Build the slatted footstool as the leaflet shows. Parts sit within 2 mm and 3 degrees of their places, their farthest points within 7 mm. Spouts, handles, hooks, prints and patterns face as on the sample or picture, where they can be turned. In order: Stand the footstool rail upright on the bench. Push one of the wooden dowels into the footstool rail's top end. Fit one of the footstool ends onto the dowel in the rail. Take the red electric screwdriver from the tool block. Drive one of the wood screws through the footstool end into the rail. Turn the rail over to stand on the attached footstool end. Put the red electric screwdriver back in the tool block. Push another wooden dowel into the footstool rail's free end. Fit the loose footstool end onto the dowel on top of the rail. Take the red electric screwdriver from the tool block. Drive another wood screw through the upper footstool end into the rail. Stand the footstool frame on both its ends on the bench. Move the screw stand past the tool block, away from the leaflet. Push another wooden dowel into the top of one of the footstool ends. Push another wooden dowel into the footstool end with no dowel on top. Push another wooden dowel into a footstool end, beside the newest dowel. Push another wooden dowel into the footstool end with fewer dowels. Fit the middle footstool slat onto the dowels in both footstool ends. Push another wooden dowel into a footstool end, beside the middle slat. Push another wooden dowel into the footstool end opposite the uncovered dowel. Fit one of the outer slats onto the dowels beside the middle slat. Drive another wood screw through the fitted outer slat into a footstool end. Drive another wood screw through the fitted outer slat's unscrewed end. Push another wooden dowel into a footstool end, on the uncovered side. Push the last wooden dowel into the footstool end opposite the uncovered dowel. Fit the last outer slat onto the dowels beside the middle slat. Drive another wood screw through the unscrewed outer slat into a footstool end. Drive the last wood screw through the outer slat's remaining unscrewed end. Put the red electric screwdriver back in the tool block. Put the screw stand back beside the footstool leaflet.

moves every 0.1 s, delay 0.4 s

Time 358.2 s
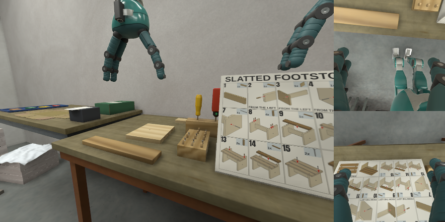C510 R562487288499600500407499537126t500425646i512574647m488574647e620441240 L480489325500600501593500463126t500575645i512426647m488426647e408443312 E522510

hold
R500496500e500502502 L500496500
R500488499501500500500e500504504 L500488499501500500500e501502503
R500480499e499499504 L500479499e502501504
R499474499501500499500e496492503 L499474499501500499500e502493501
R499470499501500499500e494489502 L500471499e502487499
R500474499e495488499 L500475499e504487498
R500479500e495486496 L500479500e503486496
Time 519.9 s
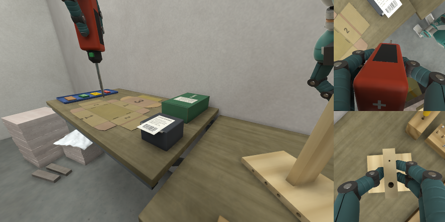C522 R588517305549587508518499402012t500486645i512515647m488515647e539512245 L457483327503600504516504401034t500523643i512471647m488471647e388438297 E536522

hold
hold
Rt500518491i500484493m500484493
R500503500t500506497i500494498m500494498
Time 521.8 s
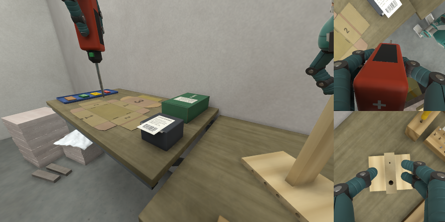C522 R588510305549587509518500402039t500471645i512527647m488528647e538508247 L457482327503600504516504401034t500523643i512471647m488471647e388438297 E536522

hold
R500499500
hold
R500499499501498499500
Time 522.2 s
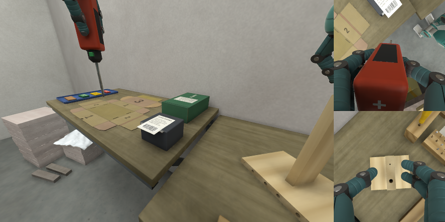C522 R588505305549587508518499402039t500471645i512527647m488528647e537504249 L457482327503600504516504401034t500523643i512471647m488471647e388438298 E536522

R501499497502494498500
R501498495503490497500
R501498493504486495500e499519489
R501497492505483494500e507524486
R502497492506482494500e509524485
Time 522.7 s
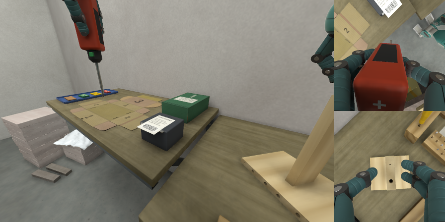C522 R588505305549587509519500402039t500471645i512527647m488528647e536505249 L457482327503600504516504401034t500523643i512471647m488471647e388438297 E536522

R502498492506483495500e510522485
R502497493505483494500e514521485
R502497493505482494500e513519485
R502497493505482495500
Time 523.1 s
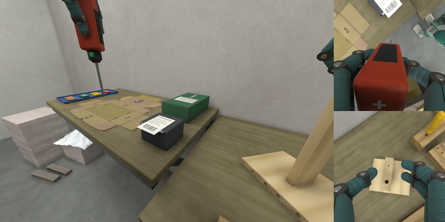C522 R588504302552582525538504408039t500471645i512527647m488528647e537513244 L457482327503600504516504401034t500523643i512471647m488471647e388438297 E536522

R502496493506483495500
R502498492505483495500
R503497492504482494500
R504497491504482494500
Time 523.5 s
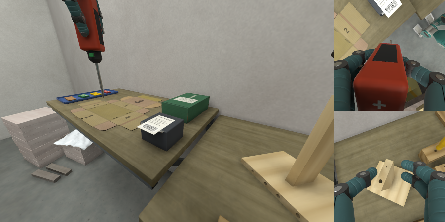C522 R589503300549575545561507421039t500471645i512527647m488528647e542522238 L457483327503600504516504401034t500523643i512471647m488471647e388438297 E536522

R504497490504482495500
R503496490503482495500
R503496489502482495500
R504496487500482496500
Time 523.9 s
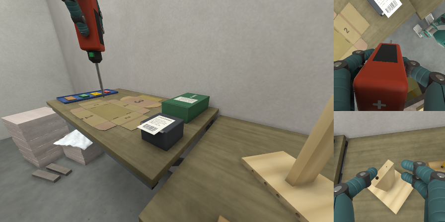C522 R590501297541567562580506441039t500471645i512527647m488528647e544528232 L457482327503600504516504401034t500523643i512471647m488471647e388438297 E536522

R505496488498484496500e522499496
R504495490498488497500e529499492
R503497492498491498500e551502476
R503499491497491498500e555500471
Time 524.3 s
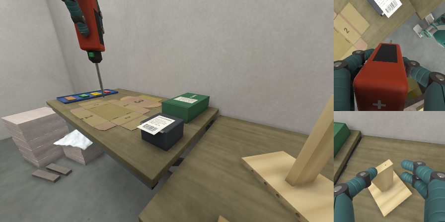C522 R591499293527560575594501465039t500471645i512527647m488528647e549531229 L457482327503600504516504401034t500523643i512471647m488471647e388438297 E536522

R504500489494491498500e552493473
R503496486492490498500e559482470
R504496482489489498500e563473466
R506496479486489498500e558464467
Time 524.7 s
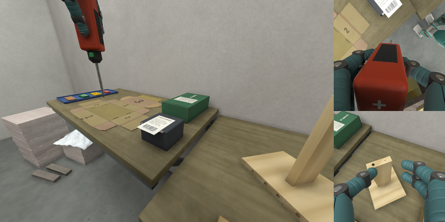C522 R592497288515561578599496484039t500471645i512527647m488528647e564531223 L457483327503600504516504401034t500523643i512471647m488471647e388438297 E536522

R506495478484489498500e551458470
R506495478484489498500e542457474
R506496478484490498500e534458476
R505495478484490497500e528458479
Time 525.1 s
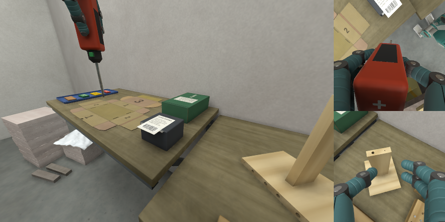C522 R594496282507569572600491499039t500471645i512527647m488528647e588524210 L457482327503600504516504401034t500523643i512471647m488471647e388438297 E536522

R505494478484489497500e523457481
R506495478484489498500e518459482
R506495479484490498500e515459484
R505495479484490497500e512459485
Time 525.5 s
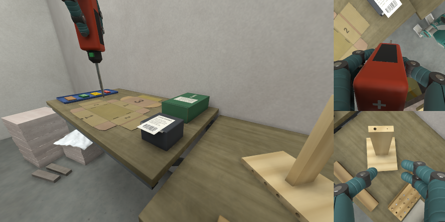C522 R596495273501583556598489515039t500471645i512527647m488528647e607506198 L457483327503600504516504401034t500523643i512471647m488471647e388438298 E536522

R505496478484490497500e509460486
R505494478485490497500e506460487
R505496479485490498500e503463489
R504496483487492498500e501469492
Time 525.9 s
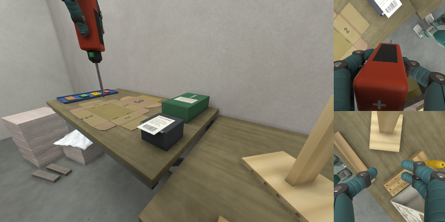C522 R598493263497594535594490533039t500471645i512527647m488528647e616487190 L457482327503600504516504401034t500523643i512471647m488471647e388438297 E536522

R503497488491494499500e500477495
R501499494495497499500e500489498
hold
hold
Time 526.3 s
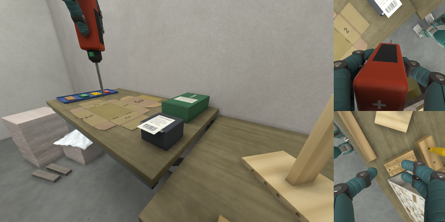C522 R600491252499600509586497550039t500471645i512527647m488528647e619470185 L457482327503600504516504401034t500523643i512471647m488471647e388438298 E536522

R500501500
hold
hold
hold
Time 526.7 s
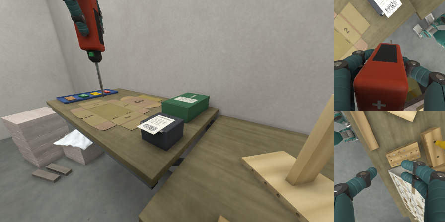C522 R601490249500600500583500555039t500471645i512527647m488528647e618464183 L457482327503600504516504401034t500523643i512471647m488471647e388438297 E536522

R500501501
hold
hold
L502499499
L512498497500501500500
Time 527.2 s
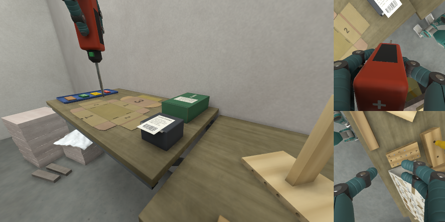C522 R601490249500600500583500555039t500471645i512527647m488528647e618464183 L457482327503600504516504401034t500523643i512471647m488471647e388438297 E536522

L525496495500502500500
L538494493500503500500
L548493490501503500500
L552492489501504500500e543470512
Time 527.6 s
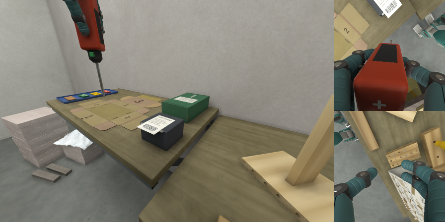C522 R601490249500600500583500555039t500471645i512527647m488528647e619464184 L458482326503600504516504401034t500523643i512471647m488471647e388438298 E536522

L553492489500504500500e547471510
L553492489500504499500e548474507
L552493490500504499500
L552492490501504499500
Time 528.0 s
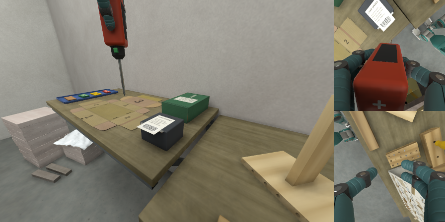C522 R601490249501600500583500555039t500471645i512527647m488528647e618464184 L476480323503600505511504401034t500523643i512471647m488471647e400429302 E536522

L552493489501504500500
L552492489501504500500e552487498
L552492489500504500500e551490496
L552492489500504499500e550493494
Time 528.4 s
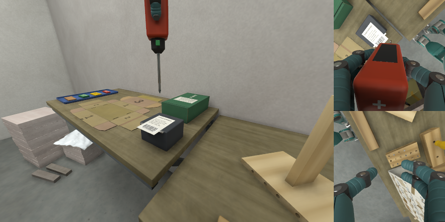C522 R601491249501600500583500555039t500471645i512527647m488528647e618464184 L498477319503600505505504400034t500523643i512471647m488471647e420418306 E536522

L551493490501503499500
L552492490501503499500
L551492489501504500500
L552493489500504500500
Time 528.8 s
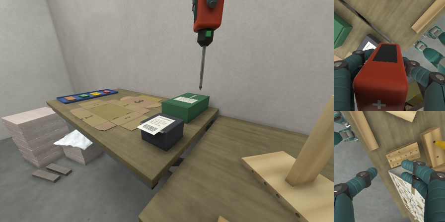C522 R601491249501600500583500555039t500471645i512527647m488528647e618464184 L521474314503600505499505400034t500523643i512471647m488471647e443413306 E536522

L553493489500504499500e552509481
L552492490501504499500e552512477
L550492490501504499500e552516473
L542495492501503500500
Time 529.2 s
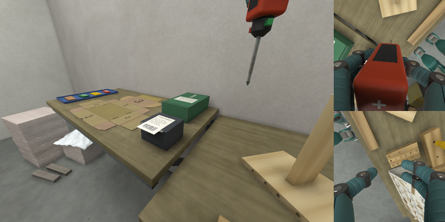C522 R601490249501600500583500555039t500471645i512527647m488528647e619464184 L544471310503600505493506400034t500523643i512471647m488471647e465413302 E536522

L531495495501502499500
L517496498
hold
hold
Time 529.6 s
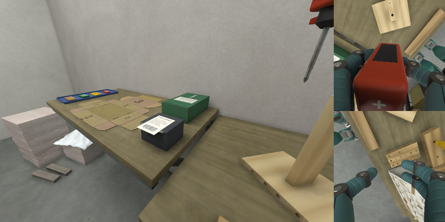C522 R601491249501600500583500555039t500471645i512527647m488528647e618464184 L564469305503600505488506401034t500523643i512471647m488471647e489419292 E536522

hold
L500499500
hold
L500498500
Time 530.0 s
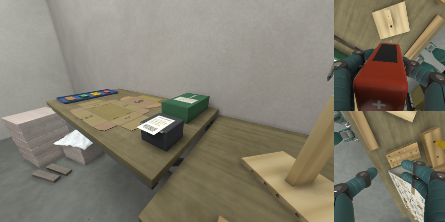C522 R601491249500600500583500555039t500471645i512527647m488528647e618465184 L572468304504600506486506401034t500523643i512471647m488471647e499424286 E536522

L500497500
hold
hold
hold
E492500
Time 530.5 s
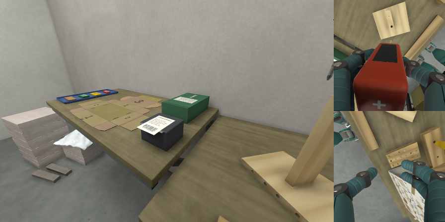C522 R601491249500600500583500555039t500471645i512527647m488528647e618465184 L572468304504600506487506401034t500523643i512471647m488471647e498424286 E536522

E469500
E436500
E406500
E390500
E395500
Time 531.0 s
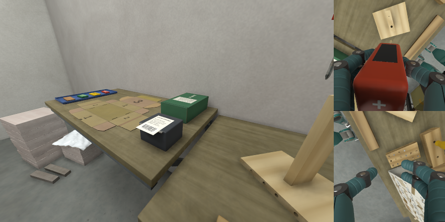C522 R601491251500600500582500557039t500471645i512527647m488528647e619465186 L571467305504600506488506401034t500523643i512471647m488471647e497424286 E535522

E419500
hold
hold
L500499499
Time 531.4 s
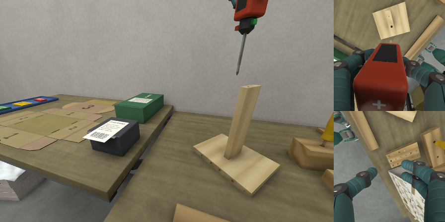C522 R584491287500600500555500583039t500471645i512527647m488528647e626465233 L536467326502600507526506404034t500523643i512471647m488471647e475424280 E513522

hold
hold
hold
hold
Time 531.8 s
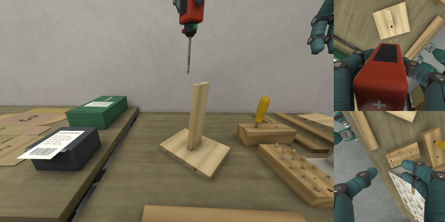C522 R569491303500600500536500593039t500471645i512527647m488528647e621465260 L514467331500600507546506412034t500523643i512471647m488471647e464424273 E500522

B501499498
B506493488
B514484473
B521476459
B524471451
B524471451
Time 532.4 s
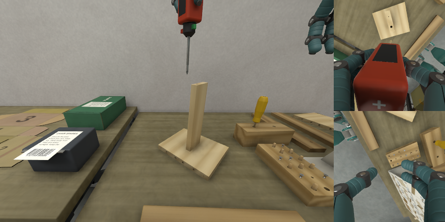C522 R569491303501600500535500593039t500471645i512527647m488528647e621465261 L513467331500600507547506412034t500523643i512471647m488471647e464424273 E500522

B521475457
B515482468
R497499498500499500500 L497498498500500500500 B508491483
B507496490
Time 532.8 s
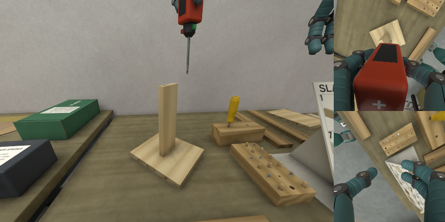C522 R569491303501600500536500593039t500471645i512527647m488528647e621465260 L513468331500600507547506412034t500523643i512471647m488471647e464424273 E500522

B517493481
B531486465
B541480452
B545478448
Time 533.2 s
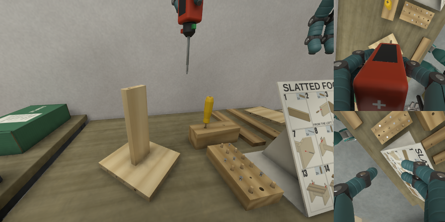C522 R569491303500600500535500594039t500471645i512527647m488528647e620465260 L513468331499600507547506412034t500523643i512471647m488471647e463424272 E500522

B542480452
B532485462
B517492480
hold
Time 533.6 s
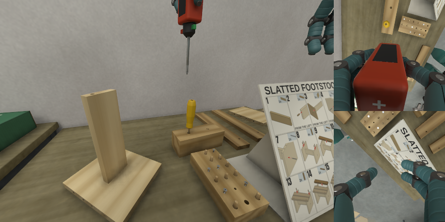C522 R569491303500600500535500594039t500471645i512527647m488528647e619465260 L513468331500600507547506412034t500523643i512471647m488471647e462424269 E500522

R498498496 L497497496
hold
hold
hold
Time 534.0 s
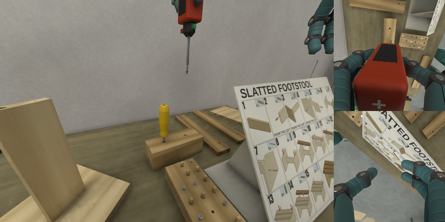C522 R569491303500600500535500594039t500471645i512527647m488528647e620464259 L513468331499600507547506412034t500523643i512471647m488471647e464424272 E500522

hold
hold
L500500499
L501511501
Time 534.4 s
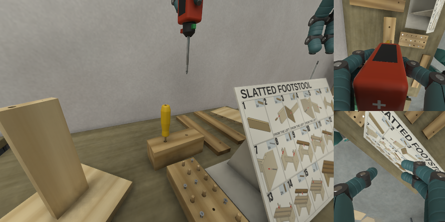C522 R569491303500600500535500594039t500471645i512527647m488528647e621465260 L513467331500600507547506412034t500523643i512471647m488471647e464424273 E500522

L503524504
L503537506
L504545507
L505549507
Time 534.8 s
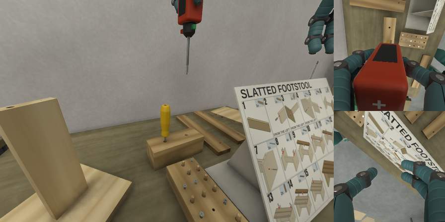C522 R569491303500600500535500594039t500471645i512527647m488528647e621465260 L513468331500600507547506412034t500523643i512471647m488471647e464424273 E500522

R500500500 L506549507
L506550507
L505548507
L504539506
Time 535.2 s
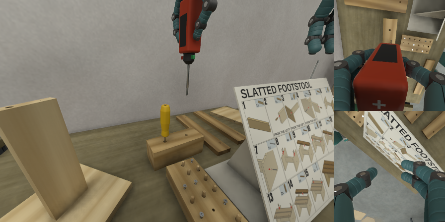C522 R569491303500600500535500594039t500471645i512527647m488528647e621465260 L515485334500600507547506412034t500523643i512471647m488471647e463430276 E500522

L503529504e506514503
L502514502
hold
hold
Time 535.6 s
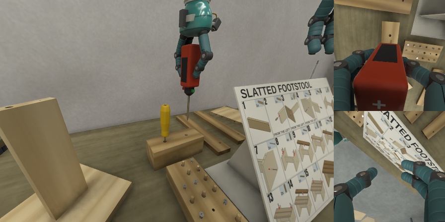C522 R569491303500600500535500594039t500471645i512527647m488528647e621465260 L517505336499600507547506412034t500523643i512471647m488471647e464441281 E500522

hold
hold
L500499500
L499501500
L499504501500501500500
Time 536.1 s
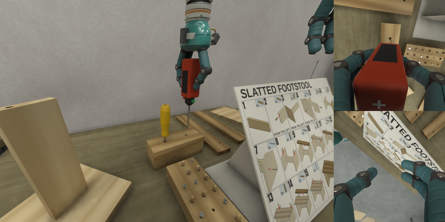C522 R569491303500600500535500594039t500471645i512527647m488528647e621465260 L518513338500600507547506412034t500523643i512471647m488471647e466445282 E500522

L498507502
L498510502
L498511502
L499511501
L500508500
